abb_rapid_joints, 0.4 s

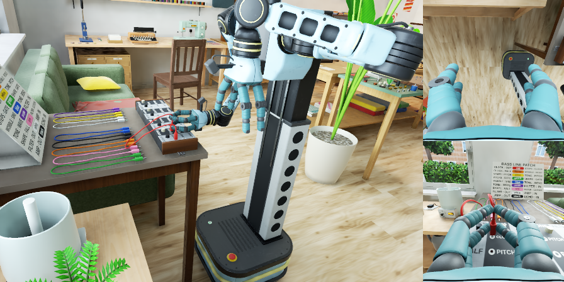R joints -31 10 -39 104 59 45 21, 374 -67 92, 100 1 1, 1 -100 5, 0, tips 19 -7 131, 19 8 131, -19 10 131, -19 -12 130. L joints 90 88 -78 123 -83 101 -55, 368 363 291, 0 0 -100, 0 -100 0, 112, tips 19 66 131, 19 -66 131, -19 -66 131, -19 66 131. Torso joints 759. Base. Camera 699 867 525, -42 -79 -46, -90 43 8
T_ROB_R: MoveAbsJ [-31.3,10.0,-39.3,103.8,59.3,44.6,21.1], vmax, fine, tool0;
T_ROB_R: g_MoveTo 0.0;
T_ROB_R: Set_thumb [19.0,-6.7,131.5];
T_ROB_R: Set_index [18.6,7.8,131.5];
T_ROB_R: Set_middle [-18.6,10.3,130.5];
T_ROB_R: Set_ring [-18.6,-11.8,130.5];
T_ROB_L: MoveAbsJ [90.1,88.2,-77.6,122.5,-83.2,100.5,-55.0], vmax, fine, tool0;
T_ROB_L: g_MoveTo 111.7;
T_ROB_L: Set_thumb [18.6,66.1,131.0];
T_ROB_L: Set_index [18.6,-66.1,131.0];
T_ROB_L: Set_middle [-18.6,-66.1,131.0];
T_ROB_L: Set_ring [-18.6,66.1,131.0];
Set_torso [758.9];
Set_base [0.0,0.0,0.0];

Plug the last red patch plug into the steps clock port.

T_ROB_R: MoveAbsJ [-31.0,10.0,-39.3,103.1,59.2,44.8,21.6], vmax, fine, tool0;
T_ROB_R: Set_thumb [18.7,16.1,118.5];
T_ROB_R: Set_index [18.6,-25.0,109.9];
T_ROB_R: Set_middle [-18.6,-19.6,111.8];
T_ROB_R: Set_ring [-18.6,18.3,112.6];
T_ROB_L: MoveAbsJ [90.1,88.1,-77.6,122.5,-83.2,100.6,-55.0], vmax, fine, tool0;
Set_base [-0.1,-0.1,0.0];
